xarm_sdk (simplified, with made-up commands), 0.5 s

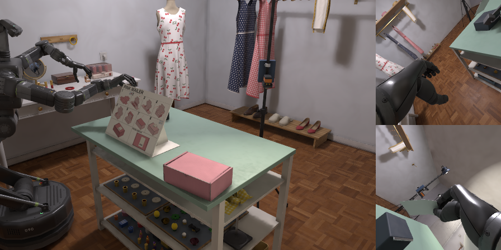R 722 -212 1022, 79 -41 -45, 52 6 85, 0, tips 15 40 124, 21 51 125, 4 50 125, -13 47 121, -28 49 110. L 458 172 1004, 21 0 -98, -98 0 -21, 67, tips 15 -6 125, 21 -88 125, 4 -88 125, -13 -89 122, -27 -89 109. Base. Camera 312 -2069 1516, 35 86 -37, 93 -38 0
right.set_servo_cartesian([722.5, -212.2, 1021.6, 118.0, 15.4, 70.4])
right.set_gripper_position(0)
right.move_thumb(15.2, 39.5, 123.6)
right.move_index(20.9, 51.3, 125.3)
right.move_middle(4.4, 50.4, 124.9)
right.move_ring(-12.9, 46.7, 121.5)
right.move_little(-27.9, 48.5, 109.6)
left.set_servo_cartesian([457.6, 171.7, 1003.8, -167.8, -0.1, -90.2])
left.set_gripper_position(593)
left.move_thumb(14.8, -6.2, 124.8)
left.move_index(21.0, -88.3, 125.3)
left.move_middle(3.8, -88.2, 124.9)
left.move_ring(-12.7, -88.6, 121.7)
left.move_little(-27.2, -89.3, 109.2)
base.move(0.0, 0.0, 0.0)

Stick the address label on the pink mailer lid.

right.set_servo_cartesian([630.9, -172.3, 1032.1, 115.0, 15.4, 84.9])
right.move_thumb(17.1, 48.6, 121.0)
right.move_index(20.6, 44.9, 122.7)
right.move_middle(4.4, 46.0, 122.9)
right.move_ring(-12.9, 46.6, 121.5)
left.set_servo_cartesian([457.7, 171.7, 1003.5, -167.8, 0.0, -90.2])
left.set_gripper_position(595)
left.move_thumb(14.7, -6.9, 124.8)
left.move_index(21.0, -88.2, 125.3)
left.move_middle(3.7, -88.3, 124.9)
left.move_ring(-12.7, -88.8, 121.7)
left.move_little(-27.4, -90.4, 108.8)
base.move(0.1, 0.0, 0.0)
